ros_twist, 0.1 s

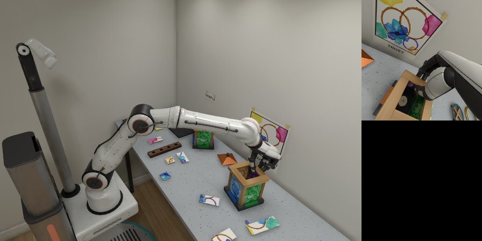R 692 -398 176, -1 0 -100, 96 -29 -1, 24, tips 21 42 176, 34 87 178, 9 87 177, -15 61 79, -31 60 72. Base. Camera -94 -799 903, 53 68 -51, 80 -60 2

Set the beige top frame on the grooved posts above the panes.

twist: {linear: {x: 0.002, y: 0.001, z: -0.022}, angular: {x: 0.00, y: 0.00, z: 0.00}}
gripper: {position: 0.009}
thumb: {thumb_x: 0.000, thumb_y: 0.000, thumb_z: 0.000}
index: {index_x: 0.000, index_y: 0.000, index_z: 0.000}
middle: {middle_x: 0.000, middle_y: 0.000, middle_z: 0.000}
ring: {ring_x: 0.000, ring_y: 0.000, ring_z: 0.000}
little: {little_x: 0.000, little_y: 0.000, little_z: 0.000}
cmd_vel: {linear: {x: 0.000, y: 0.000}, angular: {z: 0.00}}
